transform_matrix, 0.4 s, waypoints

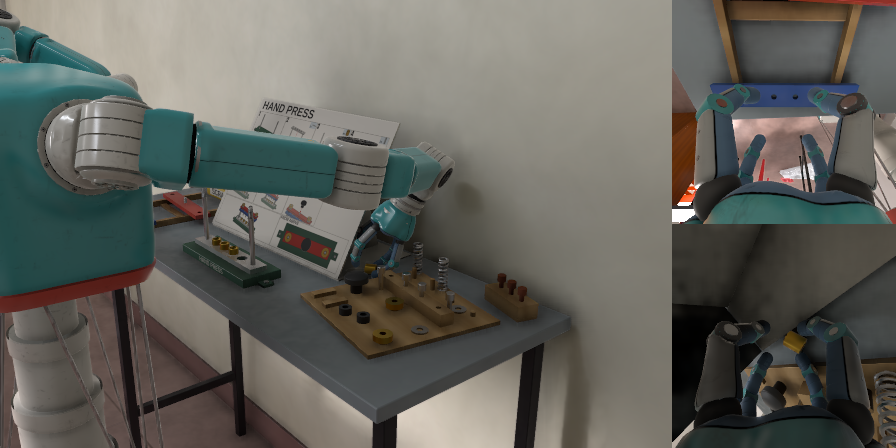R 527 -199 23, -37 34 -86, -5 -94 -35, 44, tips 0 -29 123, 28 0 123, 0 29 123, -28 0 123. L 312 389 86, 0 0 -100, 66 -75 0, 70, tips 0 42 123, 42 0 123, 0 -42 123, -41 0 123. Base. Camera -266 -1102 506, 59 74 -32, 78 -62 -1
right matrix: 0.929 -0.054 -0.366 0.527 0.081 -0.936 0.344 -0.199 -0.361 -0.349 -0.865 0.023; gripper: 0.044; thumb: 0.000 -0.029 0.123; index: 0.028 0.000 0.123; middle: 0.000 0.029 0.123; ring: -0.028 0.000 0.123
left matrix: 0.749 0.663 -0.004 0.312 0.663 -0.749 -0.001 0.389 -0.003 -0.001 -1.000 0.086; gripper: 0.070; thumb: 0.000 0.042 0.123; index: 0.042 0.000 0.123; middle: 0.000 -0.042 0.123; ring: -0.041 0.000 0.123
base: 0.000 0.000 0.000

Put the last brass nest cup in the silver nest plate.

right matrix: 0.929 -0.054 -0.366 0.527 0.081 -0.936 0.344 -0.199 -0.360 -0.349 -0.865 0.022; gripper: 0.021; thumb: 0.000 -0.017 0.123; index: 0.016 0.000 0.123; middle: 0.000 0.016 0.123; ring: -0.016 0.000 0.123
left matrix: 0.749 0.663 -0.003 0.311 0.663 -0.749 -0.001 0.388 -0.003 -0.001 -1.000 0.087; gripper: 0.071; middle: 0.000 -0.041 0.123; ring: -0.041 0.000 0.124
